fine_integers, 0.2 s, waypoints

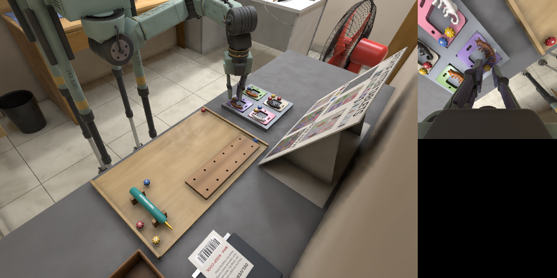R 584 248 46, 2 3 -100, -64 -77 -4, 20. Base. Camera 996 -302 520, -48 50 -72, 70 72 3
58386,24761,4555,-29178,10564,-176,1978,0,0,0

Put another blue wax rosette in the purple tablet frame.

58493,24480,5455,-29174,10567,-174,1981,4,0,0
